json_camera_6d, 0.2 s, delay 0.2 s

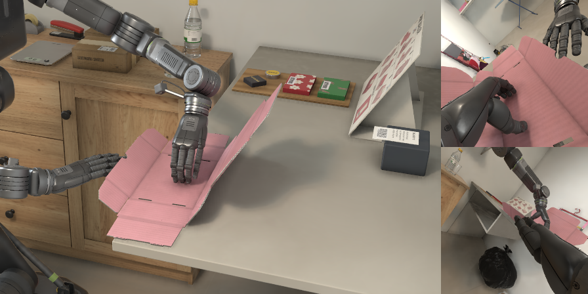R -306 109 1692, 48 57 66, 69 -71 11, 29, tips 55 104 74, 27 143 97, 5 152 103, -16 141 102, -40 122 86. L -91 55 1683, -3 89 45, 24 -43 87, 68, tips 15 -5 125, 21 -88 126, 4 -88 125, -12 -90 122, -27 -88 109. Base. Camera 1680, 4 -89 -46
{"right": {"position": [-0.306, 0.109, 1.692], "rotation": [-0.536, -0.405, 0.741, 0.693, -0.712, 0.112], "gripper": 0.029, "thumb": [0.055, 0.104, 0.074], "index": [0.027, 0.143, 0.097], "middle": [0.005, 0.152, 0.103], "ring": [-0.016, 0.141, 0.102], "little": [-0.040, 0.122, 0.086]}, "left": {"position": [-0.091, 0.055, 1.683], "rotation": [-0.970, -0.139, 0.200, 0.241, -0.432, 0.869], "gripper": 0.068, "thumb": [0.015, -0.005, 0.125], "index": [0.021, -0.088, 0.126], "middle": [0.004, -0.088, 0.125], "ring": [-0.012, -0.090, 0.122], "little": [-0.027, -0.088, 0.109]}, "base": [0.000, 0.000, 0.000]}

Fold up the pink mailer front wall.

{"right": {"position": [-0.272, 0.084, 1.659], "rotation": [-0.537, -0.404, 0.740, 0.770, -0.592, 0.236], "gripper": 0.030, "thumb": [0.055, 0.104, 0.074], "index": [0.027, 0.143, 0.096], "middle": [0.004, 0.154, 0.101], "ring": [-0.019, 0.148, 0.094], "little": [-0.040, 0.123, 0.085]}, "left": {"position": [-0.092, 0.067, 1.693], "rotation": [-0.970, -0.143, 0.195, 0.239, -0.442, 0.865], "gripper": 0.077, "thumb": [0.014, -0.001, 0.123], "index": [0.021, -0.093, 0.125], "middle": [0.003, -0.091, 0.126], "ring": [-0.012, -0.090, 0.122], "little": [-0.027, -0.091, 0.108]}, "base": [0.000, 0.000, 0.000]}
